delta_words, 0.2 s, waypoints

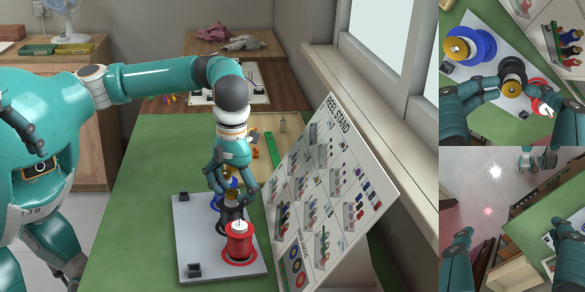R -353 348 617, 0 100 0, 54 0 84, 126, tips 0 -75 146, 12 74 147, -12 74 147. L 18 539 806, 0 100 0, 70 0 -71, 35, tips 0 27 129, 12 -25 130, -12 -25 131. Base. Camera 628, -1 46 89, 100 2 0

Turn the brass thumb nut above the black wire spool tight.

R right 0 L right 0 ccw 27 open 1t500500500i500500500m500499500 B500500500
